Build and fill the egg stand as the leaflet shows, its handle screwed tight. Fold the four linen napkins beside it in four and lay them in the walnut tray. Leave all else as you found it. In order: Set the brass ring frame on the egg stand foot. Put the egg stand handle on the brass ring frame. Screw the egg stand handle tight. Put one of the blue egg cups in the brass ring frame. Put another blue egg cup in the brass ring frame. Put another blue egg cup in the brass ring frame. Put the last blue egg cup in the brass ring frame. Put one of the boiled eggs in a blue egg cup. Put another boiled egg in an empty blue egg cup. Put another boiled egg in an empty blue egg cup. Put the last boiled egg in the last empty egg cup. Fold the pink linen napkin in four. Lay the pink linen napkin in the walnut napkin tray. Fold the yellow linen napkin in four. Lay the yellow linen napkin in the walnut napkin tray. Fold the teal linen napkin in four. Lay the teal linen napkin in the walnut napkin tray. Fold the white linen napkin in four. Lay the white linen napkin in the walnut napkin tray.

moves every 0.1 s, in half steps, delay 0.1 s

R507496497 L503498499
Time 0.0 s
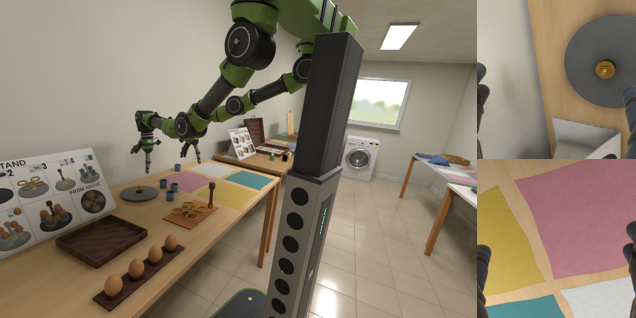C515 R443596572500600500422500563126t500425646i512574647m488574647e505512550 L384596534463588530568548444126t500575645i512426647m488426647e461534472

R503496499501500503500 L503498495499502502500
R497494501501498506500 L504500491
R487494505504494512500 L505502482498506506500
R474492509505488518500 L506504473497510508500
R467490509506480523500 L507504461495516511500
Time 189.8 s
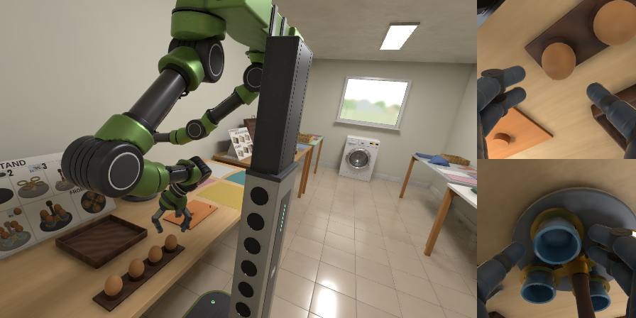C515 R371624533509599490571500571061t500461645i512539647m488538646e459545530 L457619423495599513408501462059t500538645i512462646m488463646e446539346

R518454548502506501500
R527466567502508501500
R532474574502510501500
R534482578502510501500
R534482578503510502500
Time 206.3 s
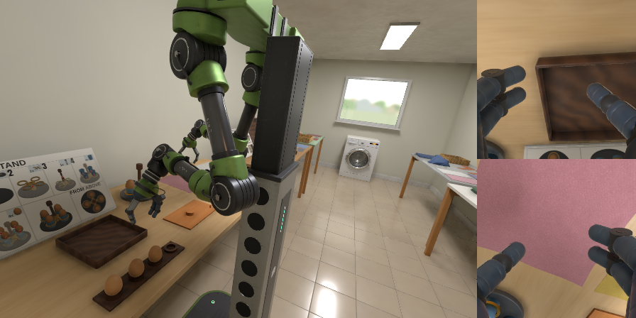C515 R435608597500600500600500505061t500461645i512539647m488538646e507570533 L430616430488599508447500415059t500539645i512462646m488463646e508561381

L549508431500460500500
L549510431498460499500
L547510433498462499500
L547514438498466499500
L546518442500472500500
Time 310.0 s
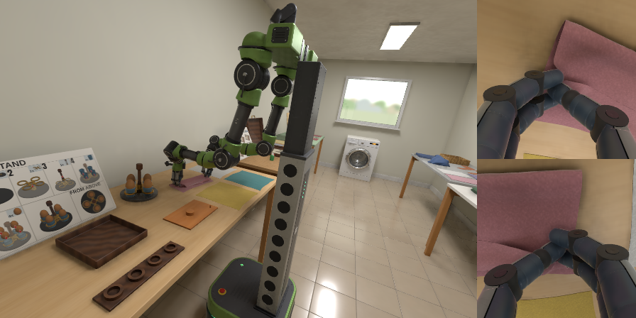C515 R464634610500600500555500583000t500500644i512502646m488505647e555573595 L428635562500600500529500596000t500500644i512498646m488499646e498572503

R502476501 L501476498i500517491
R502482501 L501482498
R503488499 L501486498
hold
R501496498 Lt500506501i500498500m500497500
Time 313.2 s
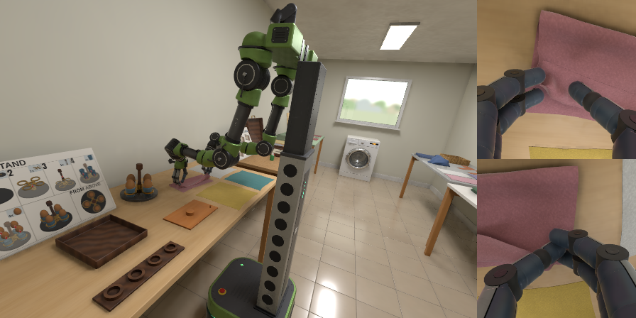C515 R464630610500600500555500583000t500500644i512502646m488505647e555573595 L431633565500600500542500591022t500520645i512481647m488481647e497571504

L503508502500508500500
L505512503500512500500
L506514506500514500500
L506516506500516500500
L506516506500516500500
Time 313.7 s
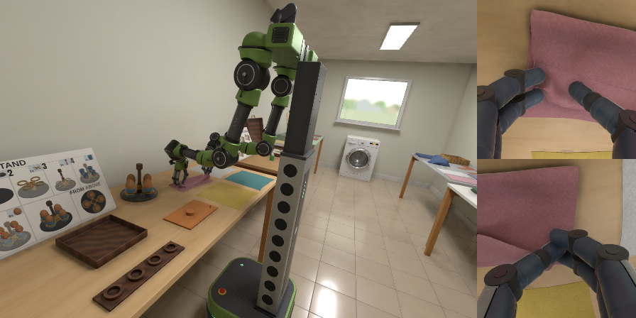C515 R464630610500600500555500583000t500500644i512502646m488505647e555573595 L431635565500600500548500587022t500520645i512481647m488481647e496571505

L507516504500516500500
L505512503500512500500
L503508502500508500500
L502504501
hold
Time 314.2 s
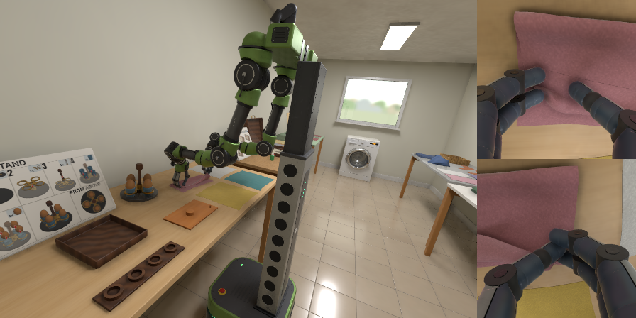C515 R464630610500600500555500583000t500500644i512502646m488505647e555573595 L432638566500600500556500583022t500520645i512481647m488481647e495570506

hold
Lt500496500i500504500m500505500
Li500505500
Lt500496500i500505500m500505500
Lt500495500i500505500m500505500
Li500505500m500505500
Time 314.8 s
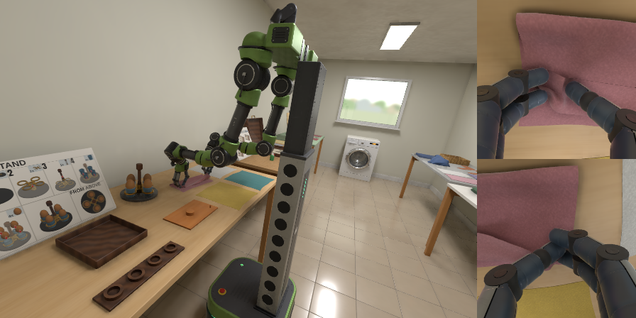C515 R464630610500600500555500583000t500500644i512502646m488505647e555573595 L432638566500600500557500582015t500517645i512485647m488485647e494570506

Lt500495500i500505500m500505500
Lt500495500i500505500m500505500
Lt500495500i500505500m500505500
Lt500495500i500506500m500506500
Lt500495500i500506500m500506500
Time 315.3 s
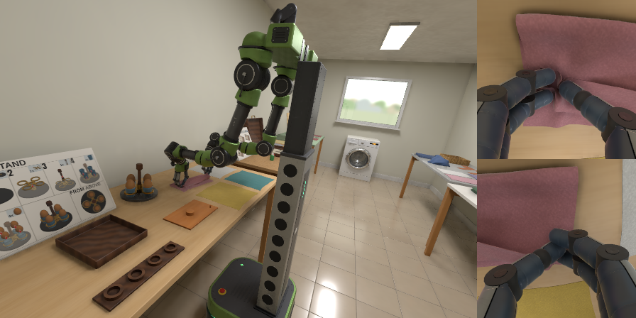C515 R464630610500600500555500583000t500500644i512502646m488505647e555573595 L432638566500600500557500582003t500511646i512491647m488490647e494570506

Lt500495500i500506500m500506500
Lt500494500i500506500m500507500
Lt500498499i500502499m500503499
Lt500488494i500510495m500510495
Lt500478488i500518491m500518491
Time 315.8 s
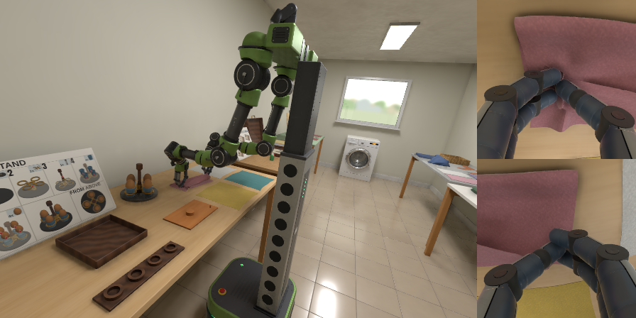C515 R464630610500600500555500583000t500500644i512502646m488505647e555573595 L432637566500600500557500582000t500508647i512496648m488494648e494570506

Lt500473484i500522488m500522488
hold
R503498499
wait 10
L504498498
L504496498
L503490499
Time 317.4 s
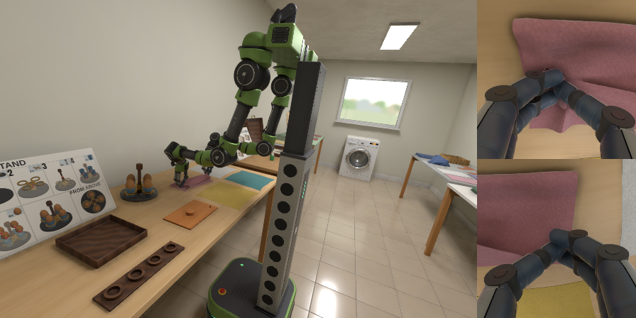C515 R464630610500600500555500583000t500500644i512502646m488505647e555573595 L432638566500600500557500582000t500506646i512498647m488496647e494570506

L501484498
L501478498
L501476498
L501474498
L503476499
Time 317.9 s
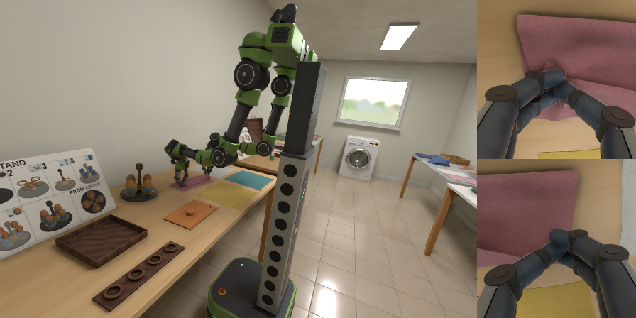C515 R464630610500600500555500583000t500500644i512502646m488505647e555573595 L432634566500600500557500582000t500506646i512498647m488496647e495571506

L503482499
L502488501
L500492500
hold
hold
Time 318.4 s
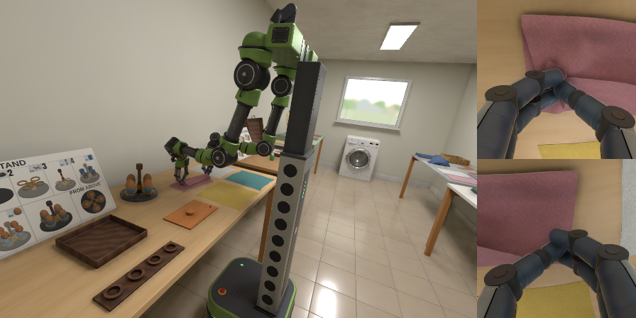C515 R464630610500600500555500583000t500500644i512502646m488505647e555573595 L432631566500600500557500582000t500506646i512498647m488496647e495571506

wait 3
R500496500 L501496498
R498492499 L500492500
R494484501 L497486501
R492476502 L493478503
R487470505 L489472505
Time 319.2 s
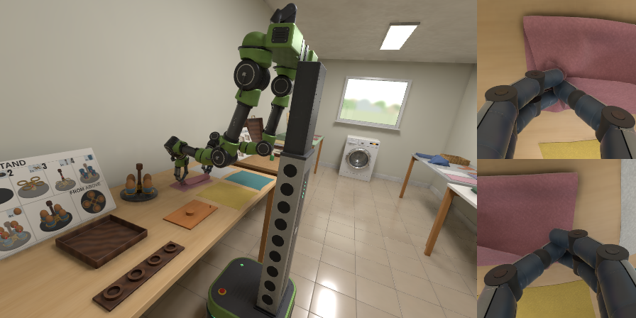C515 R464628610500600500555500583000t500500644i512502646m488505647e555573595 L432630566500600500557500582000t500506646i512498647m488496647e495571506

R484468506 L486468507
R480466508 L482468509
R479468510 L480468508
R475468512 L479470510
R474470514 L478470512
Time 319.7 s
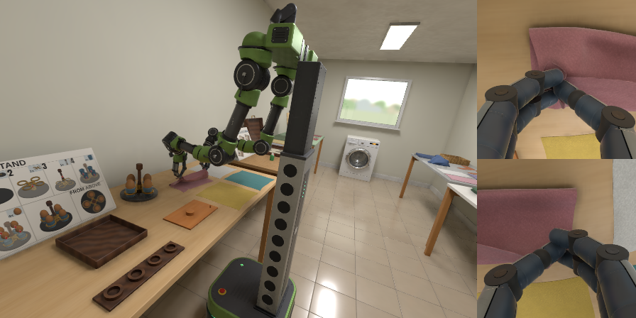C515 R459622612500600500555500583000t500500644i512502646m488505647e551572597 L428623568500600500557500582000t500506646i512498647m488496647e492569508

R474472514 L477472513
R473474515 L476474515
R473476515 L473476515
R472478517 L474478517
R472480517 L472478517
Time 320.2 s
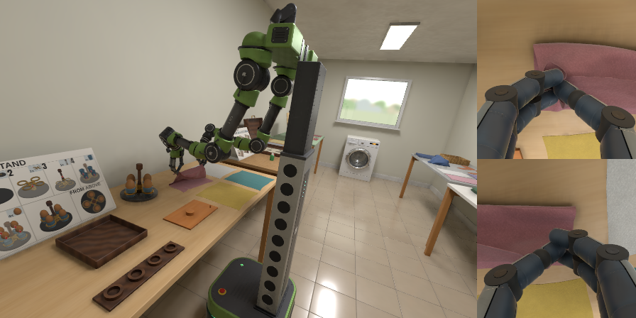C515 R453616615500600500555500583000t500500644i512502646m488505647e544571599 L422618571500600500557500582000t500506646i512498647m488496647e486567511

R471480519 L474480517
R473482518 L476482515
R474484517 L478486514
R483490510 L485490512
R488492507 L490492508
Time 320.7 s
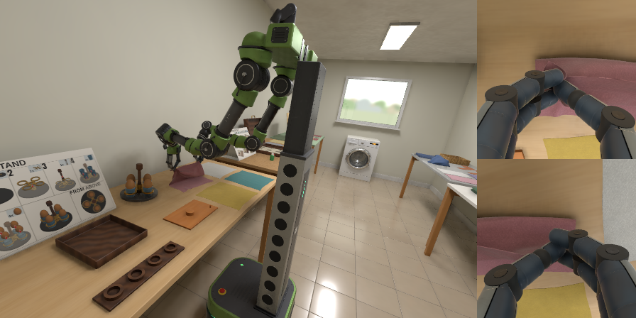C515 R447613619500600500555500583000t500500644i512502646m488505647e538569602 L417615575501600500557500582000t500506646i512498647m488496647e481564515

hold
hold
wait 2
R499498502 L500498500
R498498503 L497498501
R493496507 L494498506
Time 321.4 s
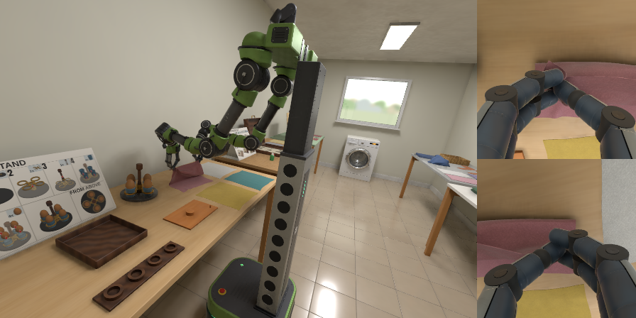C515 R446612620500600500555500583000t500500644i512502646m488505647e536568603 L416614576500600500557500582000t500506646i512498647m488496647e479563516

R489494509 L491498506
R482492512 L489498509499498502500
R480492515 L485498512
R477492516 L484498513502496501500
R477490516 L484498513
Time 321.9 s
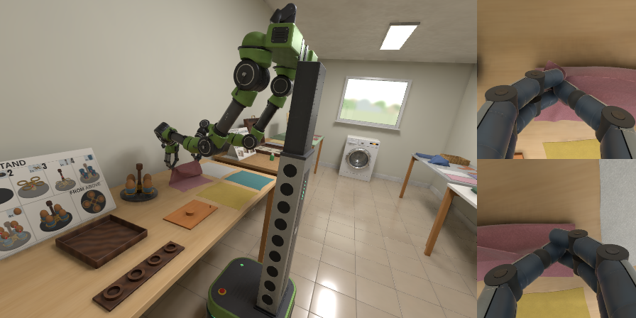C515 R443612622500600500555500583000t500500644i512502646m488505647e533566605 L413614577500600499556501583000t500506646i512498647m488496647e477562517

R481492514 L487498513
R484492513 L488498511500498500500
R489496509 L493500507
R491496506 L495498504
hold
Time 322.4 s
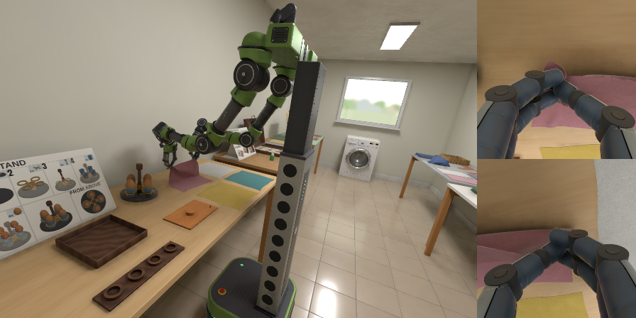C515 R439610625500600500555500583000t500500644i512502646m488505647e528564607 L410614580500600500554500584000t500506646i512498647m488496647e474560519

hold
hold
hold
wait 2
R504498498501500503500 L503498499501500503500
R508498496502500504500 L505498496502500504500
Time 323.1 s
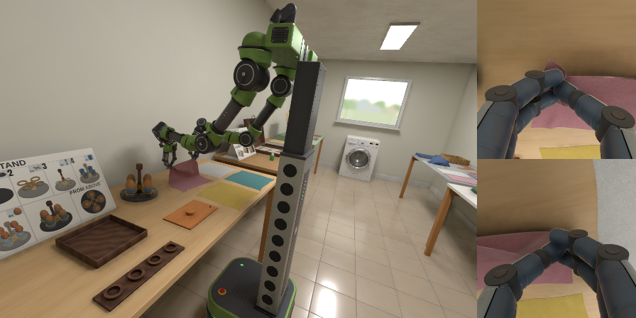C515 R438610626500600500555500583000t500500644i512502646m488505647e527564607 L410614580500600500554500584000t500506646i512498647m488496647e474559520

R512498493504500505500 L509500494503500507500
R517500490506500509500 L513500492506500509500
R522500486508500513500 L515500488508500513500
R529502481510500517500 L519500486512500515500
R533502479513500521500 L523498484512498518500
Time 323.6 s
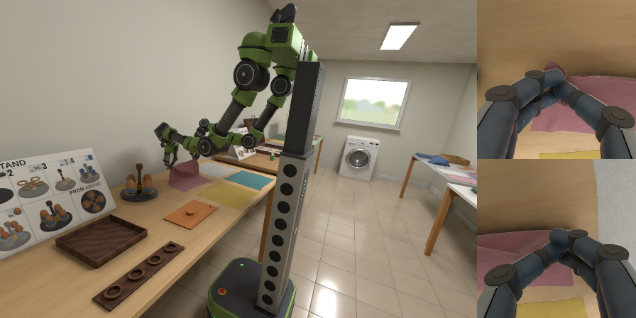C515 R440610624494600504555500583000t500500644i512502646m488506647e532566605 L411614579494600504554500584000t500506646i512498647m488496647e478562517

R537502477514500522500 L526498483513500521500
R537504477516500523500 L527500482513500523500i500520489
R537504477516500523500 L527502482513500523500
R537506477515500524500 L528504480516500523500
R537508477515500524500 L527504482516500523500
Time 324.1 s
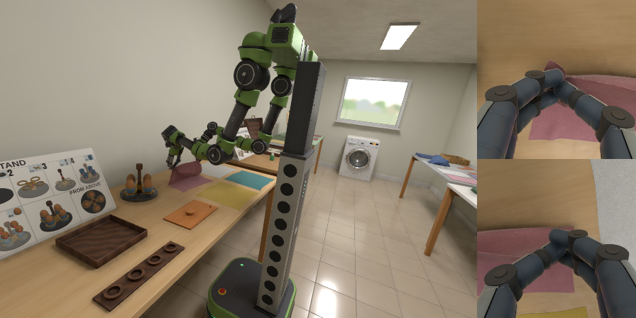C515 R447611620478597515555500583000t500501644i512502646m488506647e548572598 L416614576479597513554500584000t500506645i512498647m488496647e490569509

R537510477515500524500 L528506480516500523500
R536512476515500524500 L528508480515500524500
R534516477515500524500 L529512481515500524500
R534518477516500523500 L529516481515500524500
R533520479516500523500 L529518481514500522500
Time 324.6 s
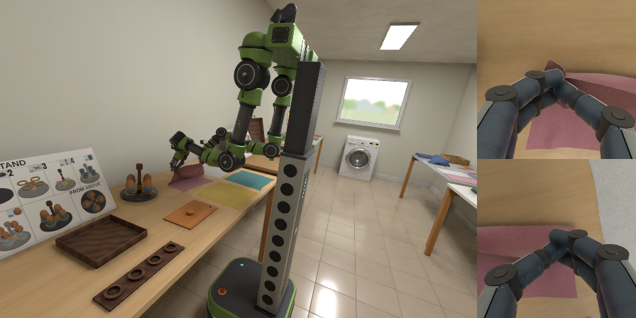C515 R454614615462589525555500583000t500501644i512502646m488506647e566574591 L421616572463590524554500584000t500506645i512498647m488496647e504573500

R532522478514500522500 L528520480514500522500
R531524480513500523500 L527522482516500523500
R531526480513500523500 L527522482515500524500
R531526482514500522500 L527524482515500524500
R531528482514500522500 L527524482514500522500
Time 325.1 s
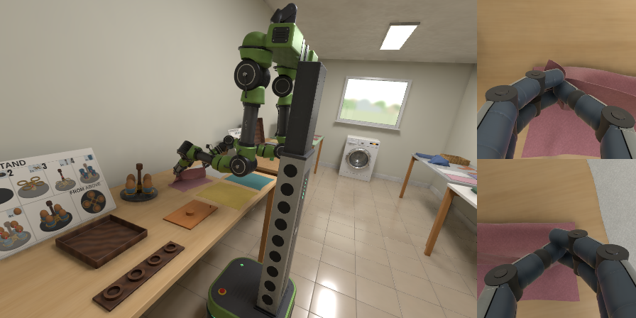C515 R460618611449579534556500583000t500501644i512502646m488506647e581573588 L426620569449579534555499584000t500505645i512498647m488495647e518574492

R528528483514500519500 L526526483513500521500
R527530485510500517500 L524528485511500519500
R524530485509500516500 L524528485511500519500
R524532485509500516500 L524530485512500518500
R522532486509500516500 L523530484512500518500
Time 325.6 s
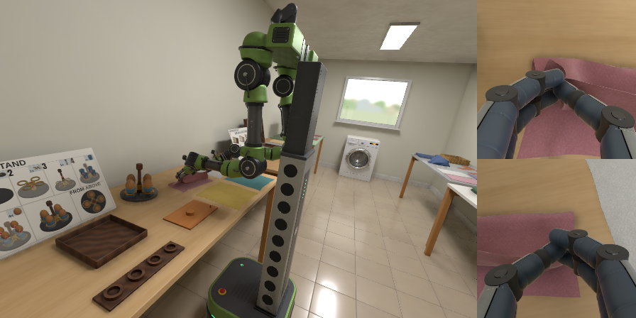C515 R465624608439568541556500583000t500501644i512502646m488506647e592571587 L431626566439568541555499584000t500505645i512498647m488495647e528573486

R521534487510500514500 L522530486510500517500
R518534488508498513500 L519528486510500514500
R517532490508498513500 L517526490510500514500
R513528492507500512500 L513524492508500513500
R511522495 L510520492
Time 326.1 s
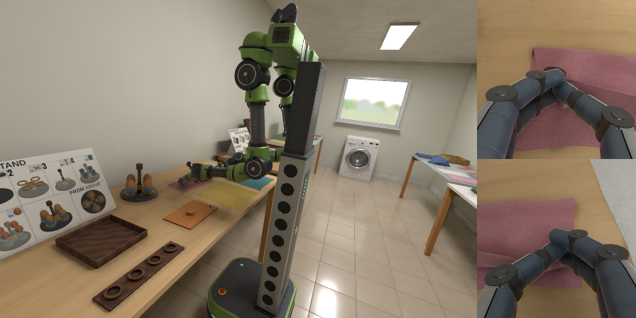C515 R469631605433559544555500583000t500501644i512502646m488506647e597569588 L435632563432557546555499583000t500505645i512498647m488495647e534572483

R508514496504500505500 L507514493503500507500
R505508496 L505508496502500504500t500476486
R504506498
hold
hold
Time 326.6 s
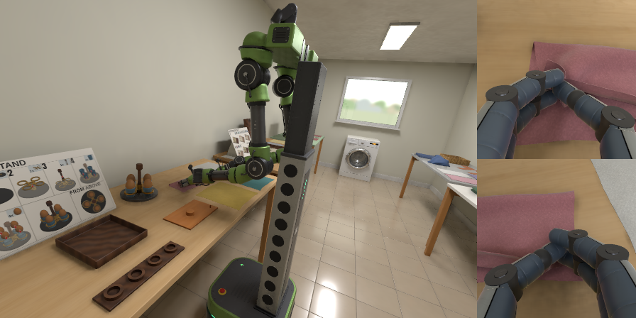C515 R470634605431556546555500583000t500501644i512502646m488506647e597569589 L436634562430553547555499583000t500505645i512498647m488495647e535572482

hold
hold
hold
R500498500 L500500500
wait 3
R501500498501500503500 L501500498503500502500
R505500496502500504500 L502500497504500505500
R510502492504500505500 L505500496506500509500
